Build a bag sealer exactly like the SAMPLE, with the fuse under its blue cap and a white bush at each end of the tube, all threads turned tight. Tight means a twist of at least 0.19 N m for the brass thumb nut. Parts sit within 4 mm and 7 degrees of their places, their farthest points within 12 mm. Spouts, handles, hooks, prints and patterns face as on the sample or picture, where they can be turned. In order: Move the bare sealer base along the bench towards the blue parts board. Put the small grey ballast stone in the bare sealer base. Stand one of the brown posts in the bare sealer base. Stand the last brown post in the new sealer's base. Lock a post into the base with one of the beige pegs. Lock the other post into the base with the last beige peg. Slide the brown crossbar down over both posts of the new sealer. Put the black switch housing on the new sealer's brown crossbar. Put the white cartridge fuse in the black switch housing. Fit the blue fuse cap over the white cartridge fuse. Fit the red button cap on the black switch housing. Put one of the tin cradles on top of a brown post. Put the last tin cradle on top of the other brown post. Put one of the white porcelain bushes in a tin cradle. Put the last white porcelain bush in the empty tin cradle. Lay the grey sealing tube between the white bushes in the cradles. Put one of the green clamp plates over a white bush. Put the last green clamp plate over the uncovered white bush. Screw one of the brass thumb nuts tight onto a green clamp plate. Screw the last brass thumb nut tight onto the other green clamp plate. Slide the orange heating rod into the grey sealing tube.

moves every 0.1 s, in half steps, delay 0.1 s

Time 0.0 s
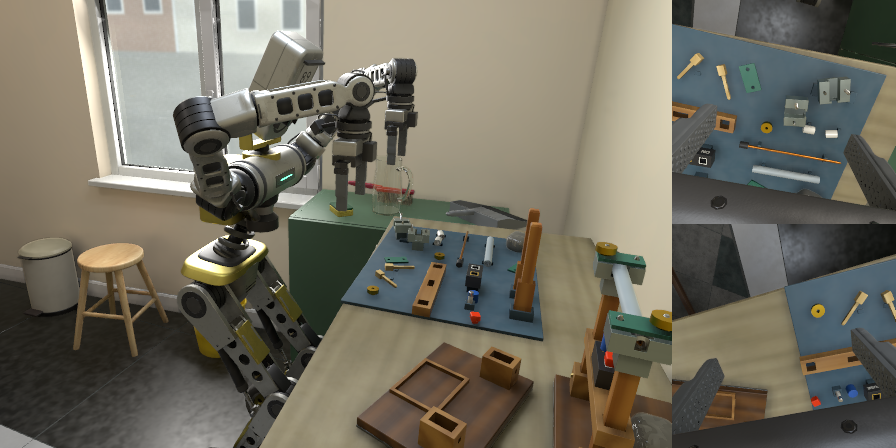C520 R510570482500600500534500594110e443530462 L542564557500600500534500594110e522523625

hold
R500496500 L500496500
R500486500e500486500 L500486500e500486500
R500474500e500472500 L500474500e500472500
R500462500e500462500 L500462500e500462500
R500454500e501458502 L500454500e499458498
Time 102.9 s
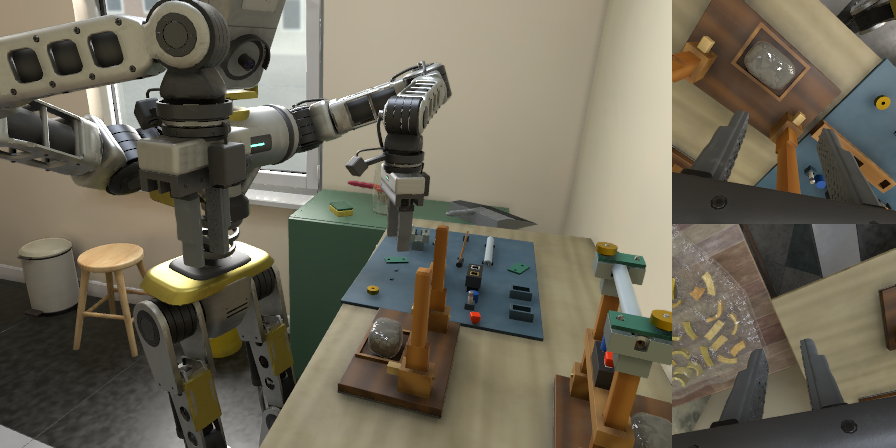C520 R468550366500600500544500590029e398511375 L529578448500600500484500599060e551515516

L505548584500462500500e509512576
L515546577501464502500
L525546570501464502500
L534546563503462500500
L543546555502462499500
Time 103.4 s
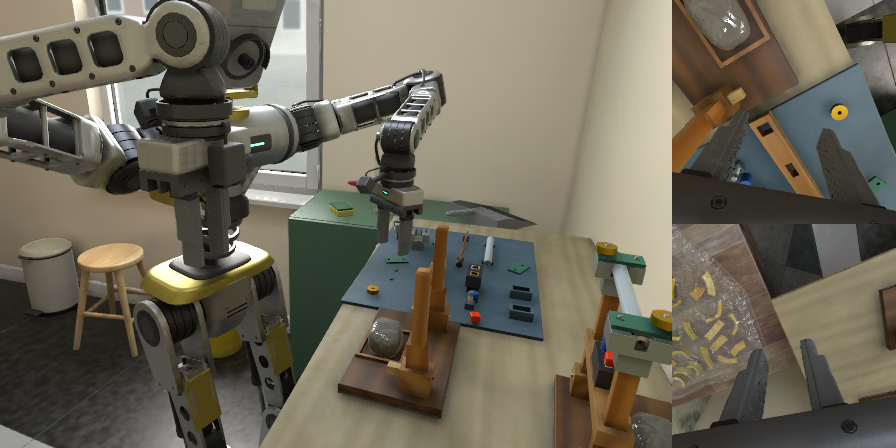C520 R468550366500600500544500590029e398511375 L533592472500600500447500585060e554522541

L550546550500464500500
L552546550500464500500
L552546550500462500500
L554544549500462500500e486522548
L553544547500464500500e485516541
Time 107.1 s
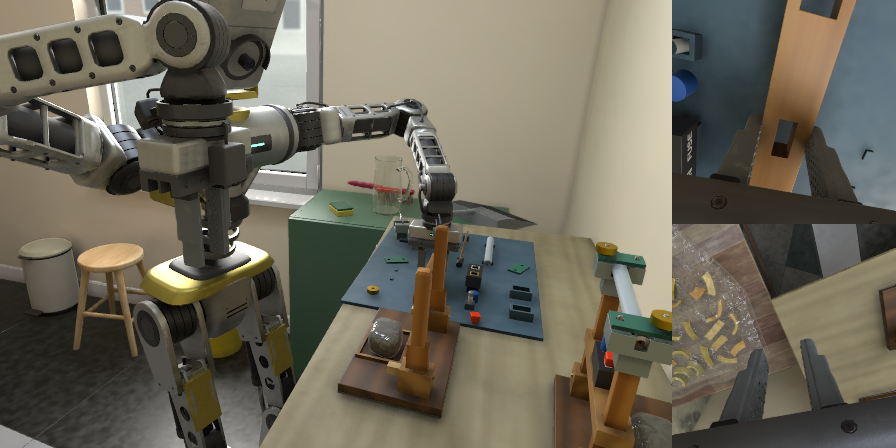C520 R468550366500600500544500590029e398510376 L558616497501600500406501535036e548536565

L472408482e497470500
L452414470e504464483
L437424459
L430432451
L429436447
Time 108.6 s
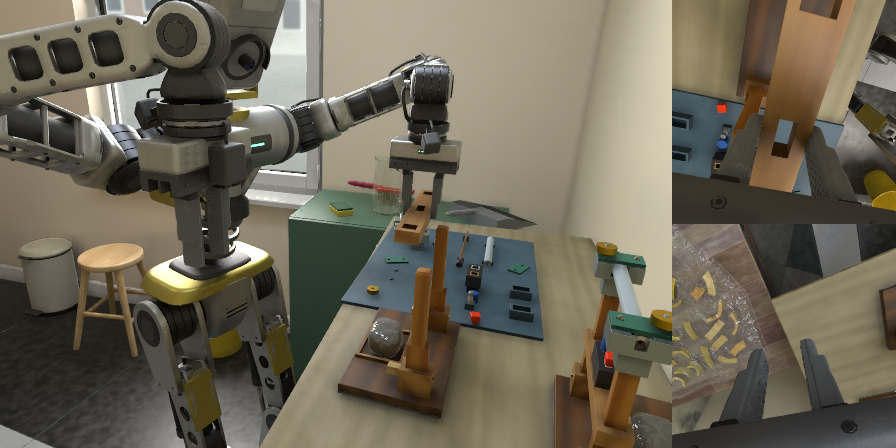C520 R468550366500600500544500590029e398510376 L539564445500600501406499533036e549511516

L516496442
L510518465
L506532485
L503534497
L501522502
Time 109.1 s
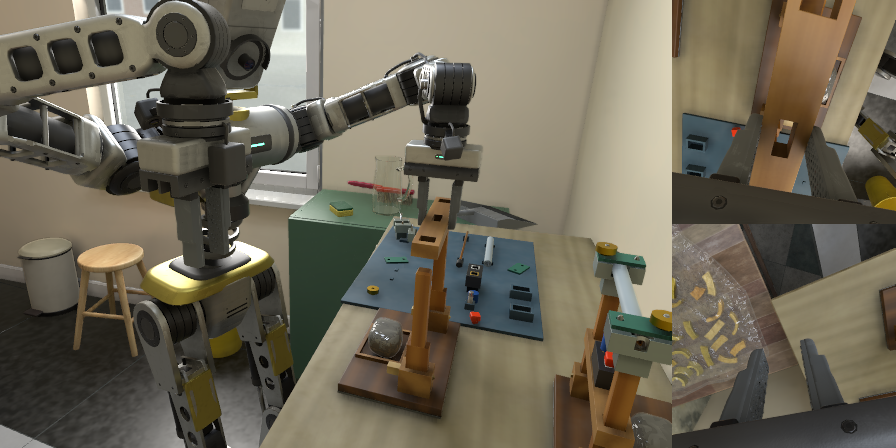C520 R468550366500600500544500590029e398510376 L543566431500600501406500533036e546513503

hold
L500500500
hold
hold
L500508497500498500500
L500516497500496500500
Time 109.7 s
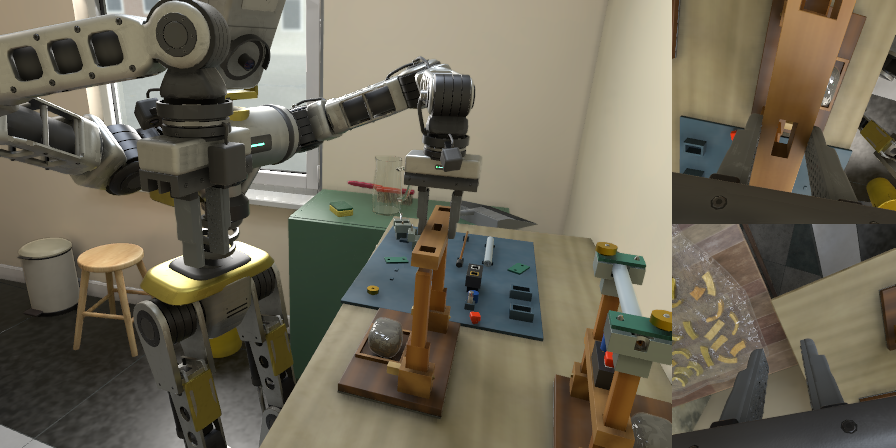C520 R468550366500600500544500590029e398510376 L543568431500600500406500533036e546513503

L500520497
L500520500
L500528500
L501544502
L501562502
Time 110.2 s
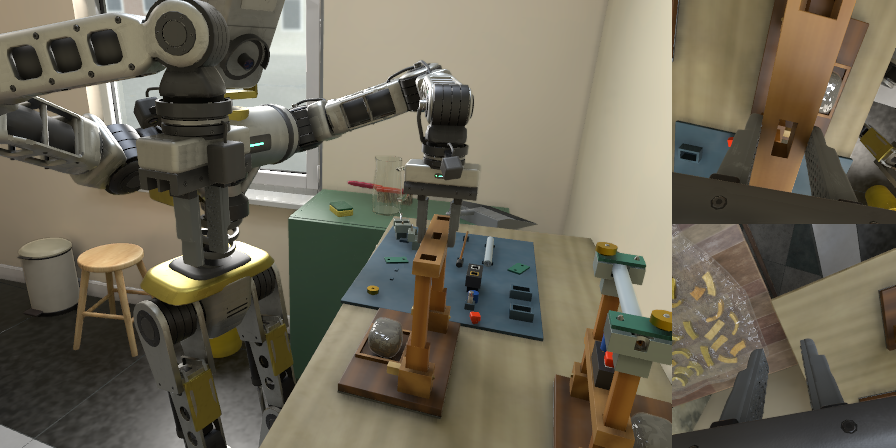C520 R467550367500600500544500590029e398510376 L543571430500600498405501532036e547515503

L503580503506500500500
L504600505
L507504496501500502500
L507496496
hold
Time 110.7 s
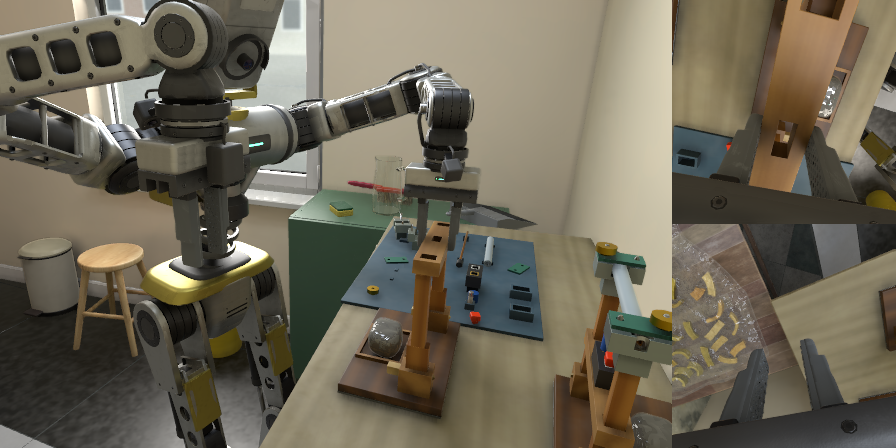C520 R468551366499600500544500590029e397510376 L544572430499600495405500531037e548516504

hold
hold
L499486498
L499476498
L499468498
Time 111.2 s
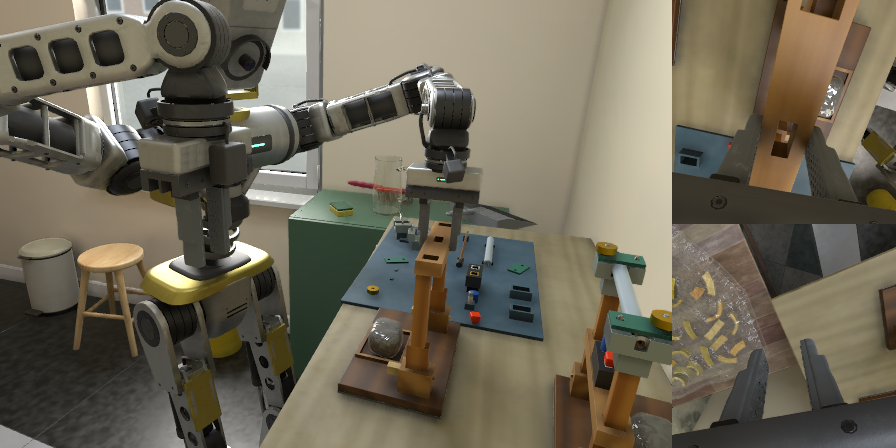C520 R468550366500600500544500590029e398510376 L544572429499600496405500532036e548516504

L500466500
L500472500
hold
hold
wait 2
L500488503510500494500
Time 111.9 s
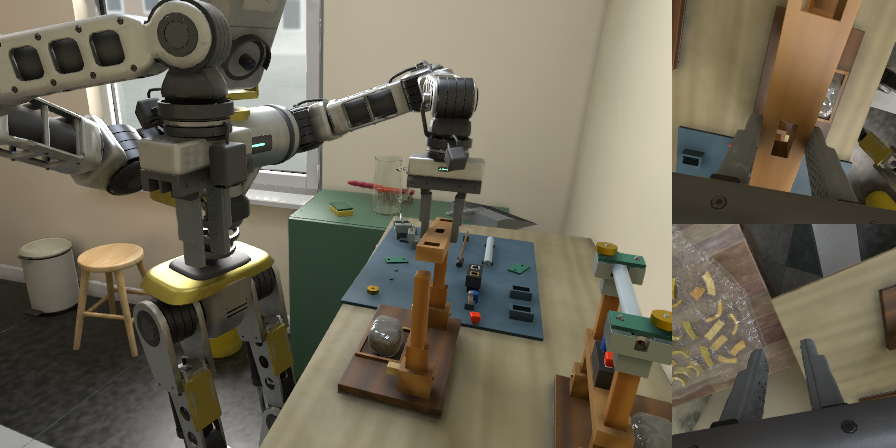C520 R468550366500600500544500590029e398510376 L544568429499600494405500532036e548515504

L500478506516500492500
L500478506524500491500
L501482507528502490500
L501484510529502488500
L499482508527500488500
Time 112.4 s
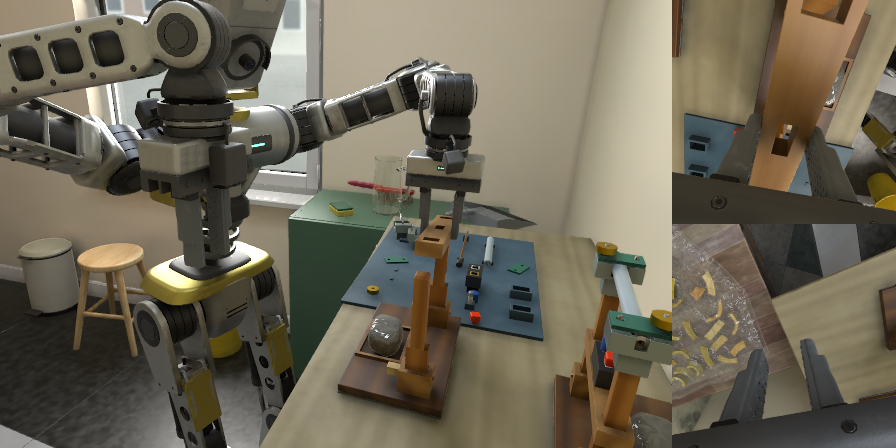C520 R468550366500600500544500590029e398510376 L544567430503600506406500533037e545513499

L500482506522500489500
L501484507519502492500
hold
hold
hold
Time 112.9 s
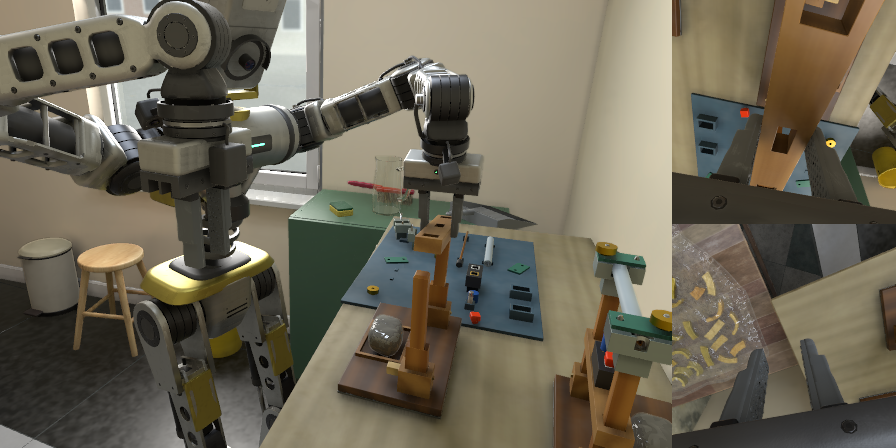C520 R468550366500600500544500590029e398510376 L544566430508598518406501535037e541512493

hold
hold
L497488503512500495500
L498488501518500493500
L498492501522500492500
L498492501524498491500
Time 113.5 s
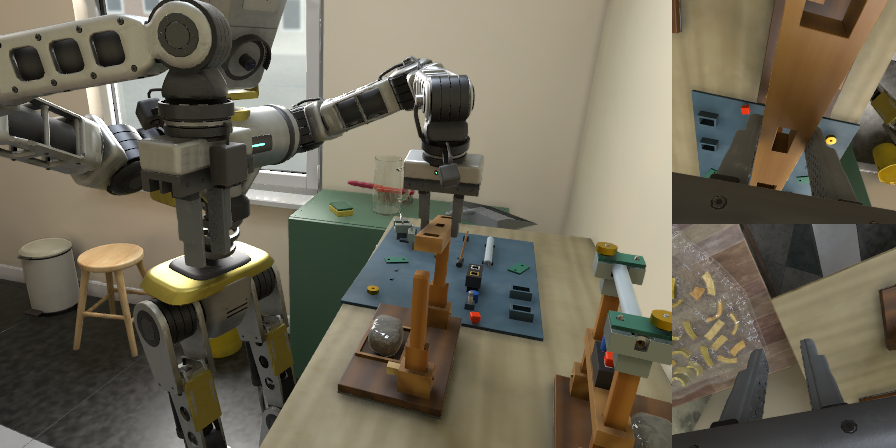C520 R468550366500600500544500590029e398510376 L544566430509597522406501535037e540512491

L498492501522498492500e470500465
L497492503518500493500e474496469
Le480494480
hold
L498490501
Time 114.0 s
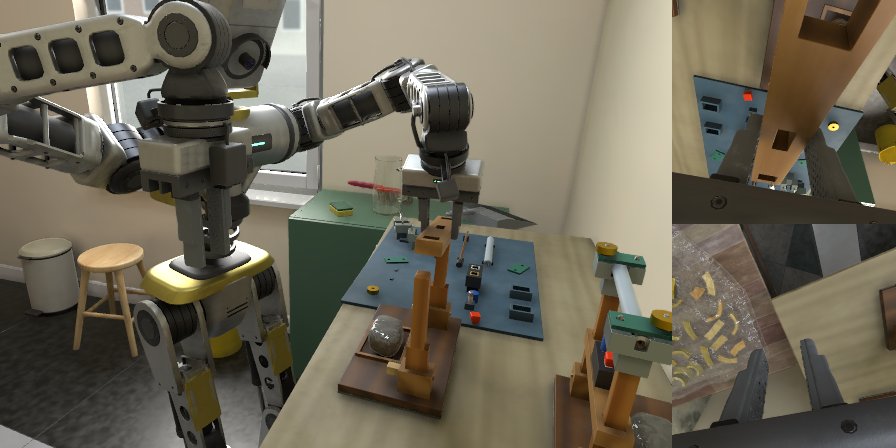C520 R468550366500600500544500590029e398510375 L544567430512594532406500534036e536512485

hold
hold
L500490503512500495500
L500492503516500494500
L500492503520500493500e470504468
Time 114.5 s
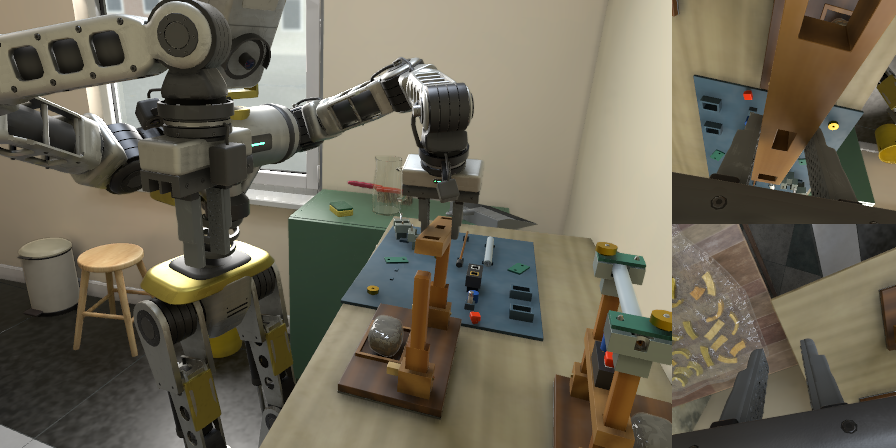C520 R468550366500600500544500590029e398510375 L544567430512594533406500534037e535513484

L501492504524500491500e465504464
L500490506522500492500e466502466
L500490506519500492500e470502470
L500488506519500492500e476504478
L500488506518500493500e482506484
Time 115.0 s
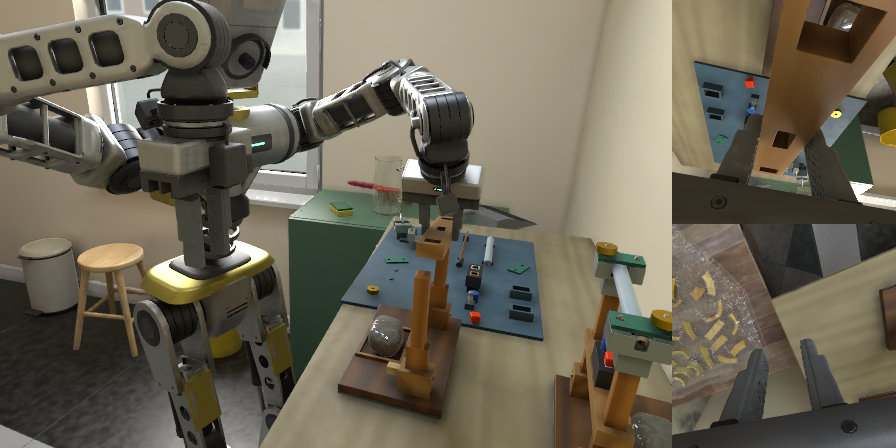C520 R468550366500600500544500590029e398510375 L545567430515589543406500534037e530513478

Le485502489
L498492504513500494500e486504493
Re501506504 L498492504515500496500e486504493
Le485504494
Re501506504 L498490501e487502497
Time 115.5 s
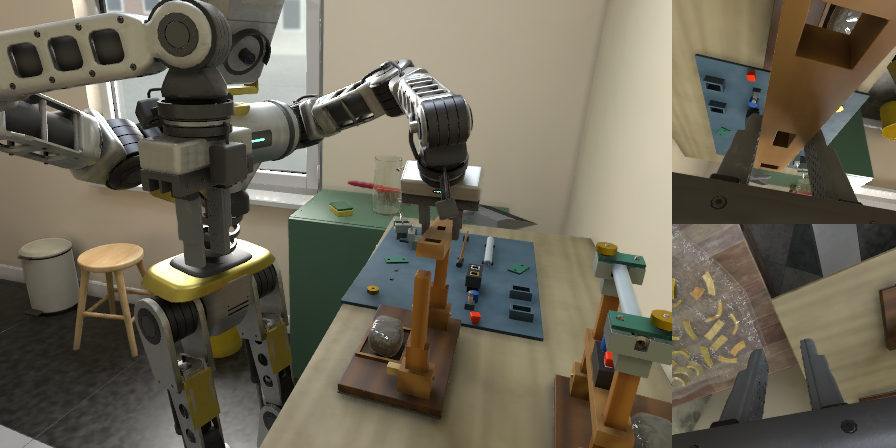C520 R468550366500600500544500590029e397509375 L545567431516588545406500534037e530514477

Le486500499
Re501506504 Le489500499
Re501506504 Le489498499
Re502506506 Le489502499
hold
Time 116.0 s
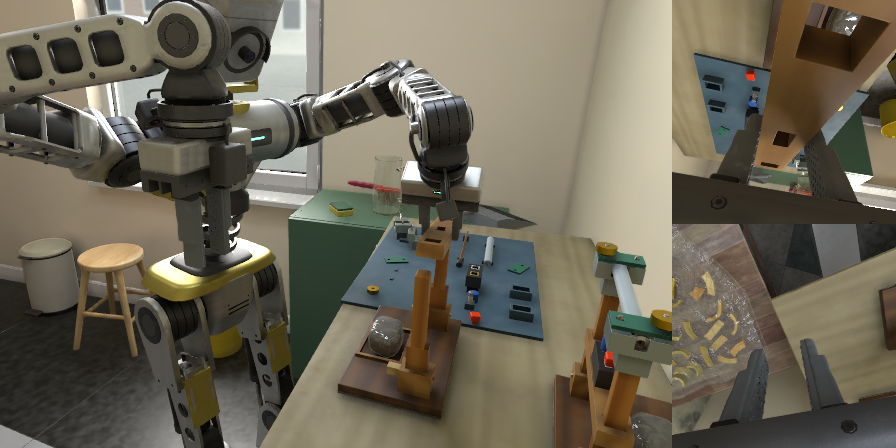C520 R468550366500600500544500590029e397510375 L545567430516587546406500534037e530513477

hold
hold
L500492506513502494500
L500494506518502493500
L500494506521502490500
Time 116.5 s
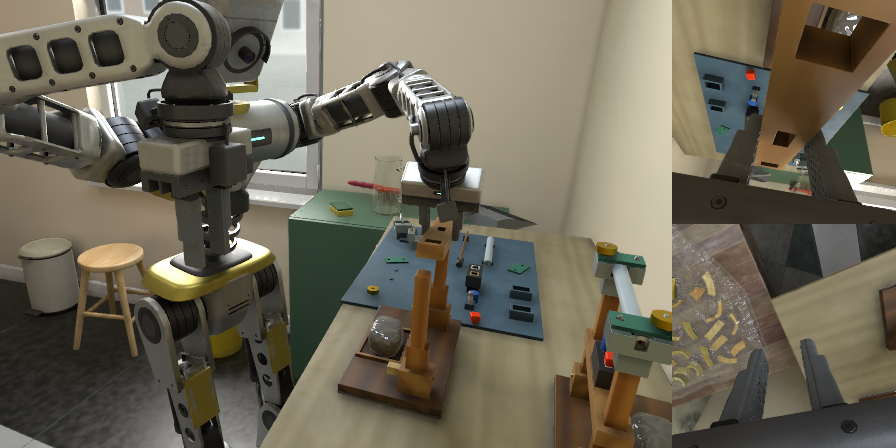C520 R468550366500600500544500590029e397510374 L545567430516586548406499534036e529514476

L498494507521502490500
L499494508521502490500
L501494510524502491500
L499496508522502492500e487508487
Re500500500 L498500504518502493500e496512493
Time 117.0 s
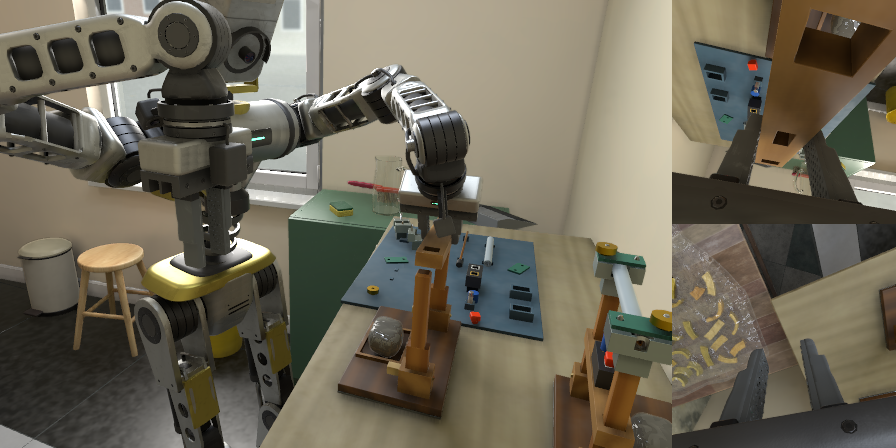C520 R468550366500600500544500590029e397510374 L545568431520581555406500534037e525516472

L500510503e496516495
Re501508504 L498522501510500497500e500520500
L498534501e505518506
Re502506509 L499548498e512518511
L499560498e517516514
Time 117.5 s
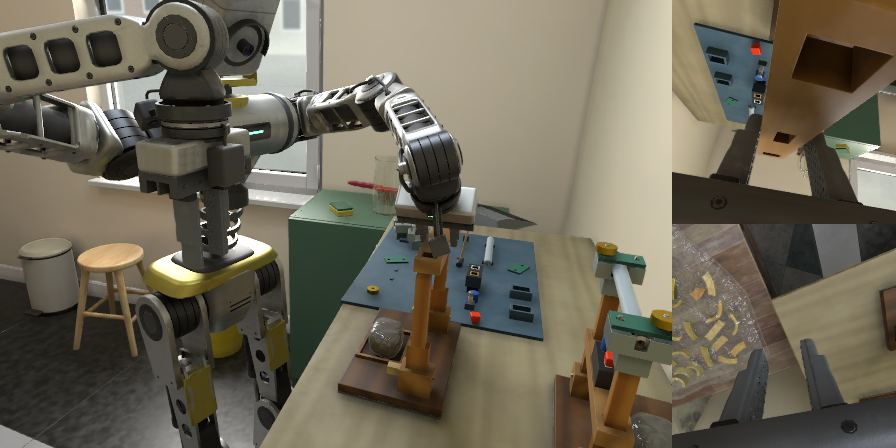C520 R467550366500600500544500590029e397509374 L545570432524574563406501535037e523519469

Re502506506 L499578496e519524513
L500594497e520532512
R508492494 L506498492509500498500
R506488495 Le500500500
Le524504513
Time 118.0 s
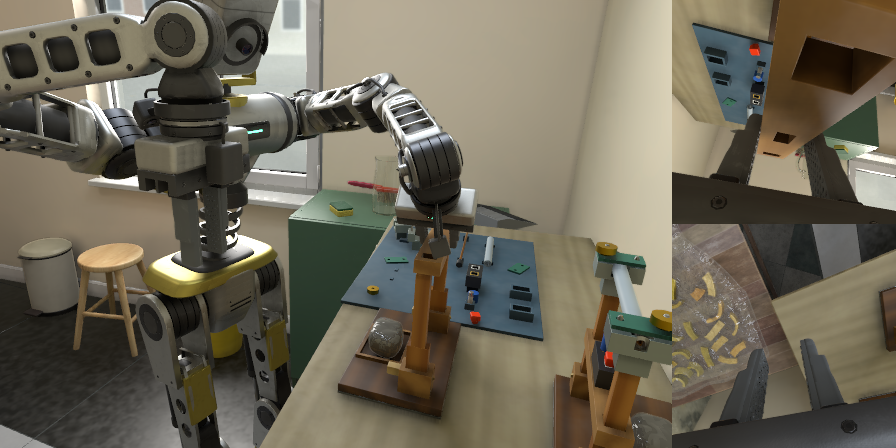C520 R467549367500600500544500590029e397509374 L545571432523574563406501534037e521519467

Le533506517
Le531506516
R500498500 L503496503
hold
R500500500 L499492498507500496500
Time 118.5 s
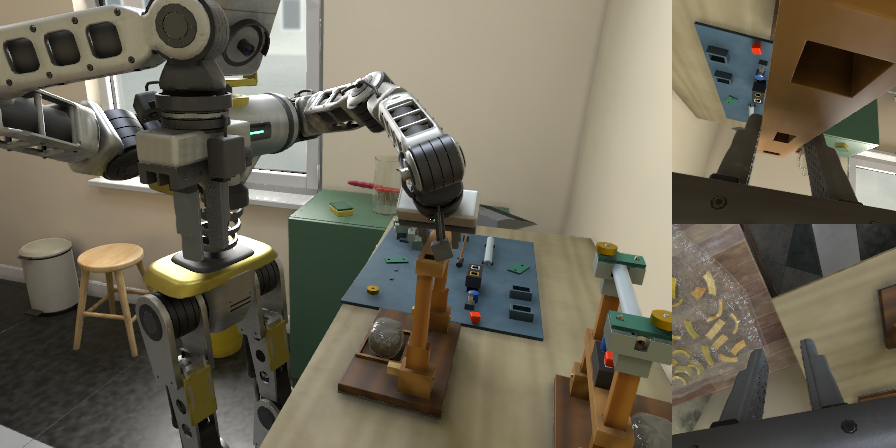C520 R468548366500600500544500590029e397508374 L545571431524573564406501534037e520519467

Le496500498
Le509500505
L500494500506502498500e516500510
Le516500510
R500498500 L499492498507500496500
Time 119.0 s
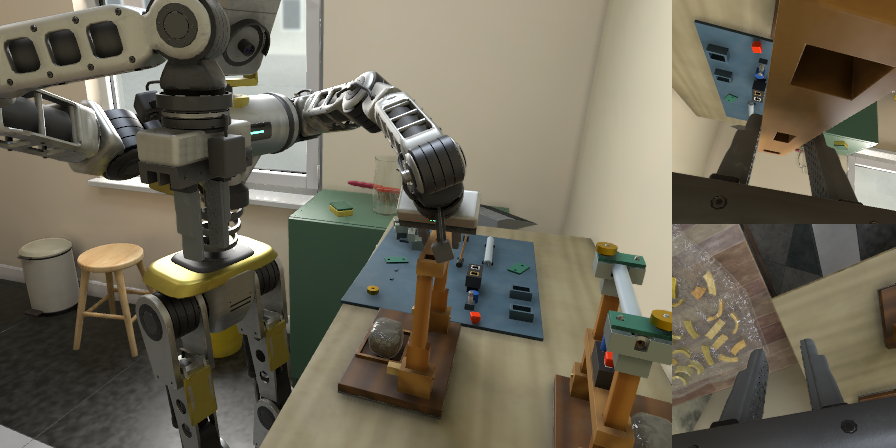C520 R468548366500600500544500590029e397508374 L545570431524573564406501533037e517519465

Le496500498
L497494500507502496500e508496506
R498500501 Le515494508
L498502504498502501519e517494511
hold
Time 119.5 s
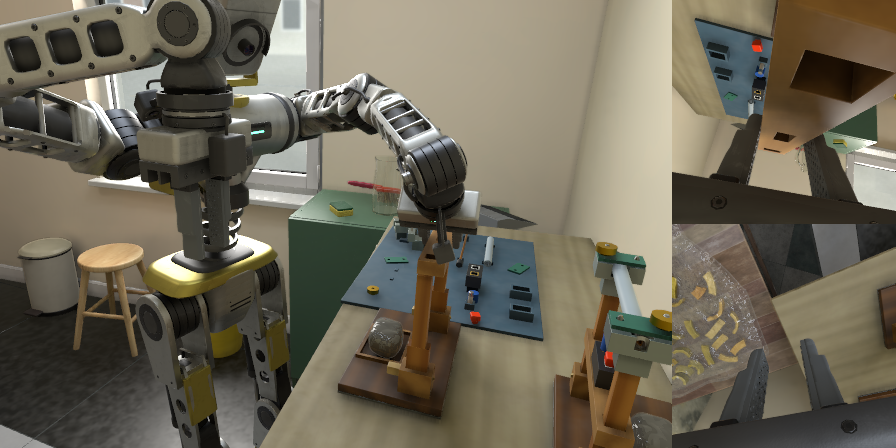C520 R468548366500600500544500590029e398508374 L545570431523573564406501533055e517518465

hold
L500506500496500501500
L500506500487502503500
L499500496481502505500e532472528
L495496491478500508500
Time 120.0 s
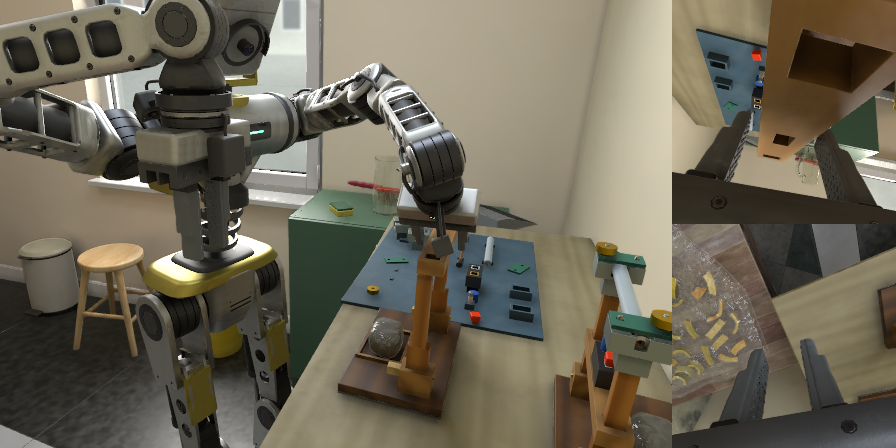C520 R468548366500600500544500590029e398508374 L545571431523577559406502534056e520515468

L494496487479500510500
L494496484479500510500
L494496484478500508500
R500500500 L494496487480500507500
L494496487481500508500
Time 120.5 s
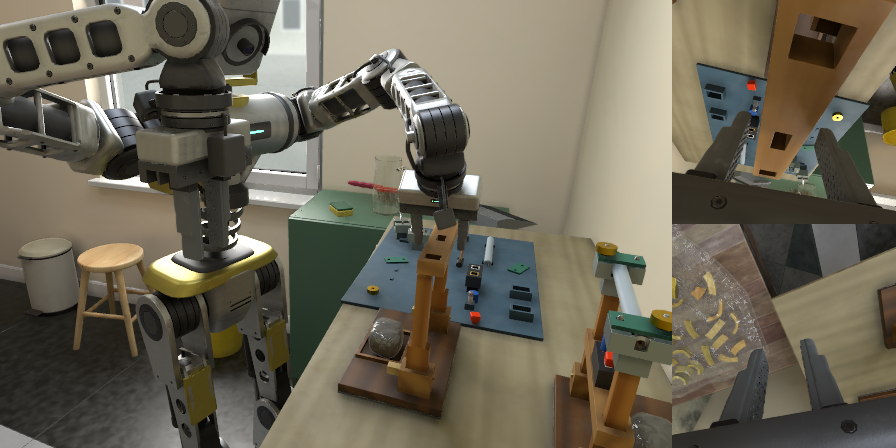C520 R468548366500600500544500590029e398508374 L544570427516590540406502534056e527508476

L496494485479500510500
L496494485478500508500
L496494485480500507500
L494494484480500507500
L493494485479500510500
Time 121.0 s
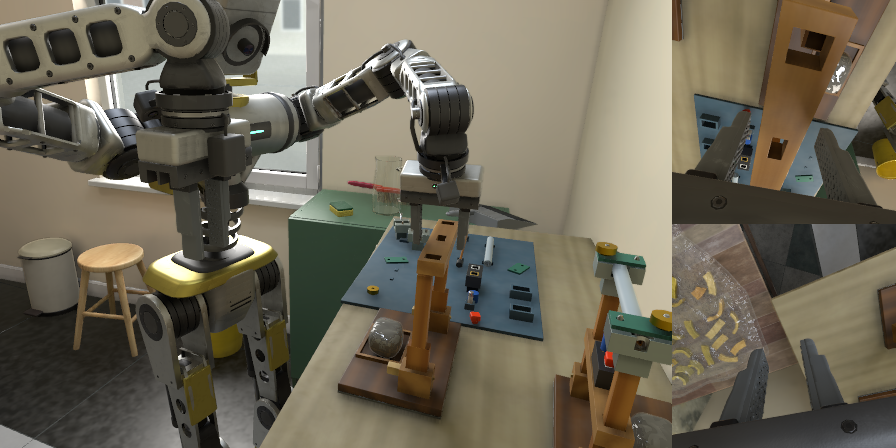C520 R468548366500600500544500590029e397508374 L542568423509597522406502534056e532505482

L493494485479502510500
L496494485480502507500
L494492484480500507500
L494492484479500510500
L495494488482500507500
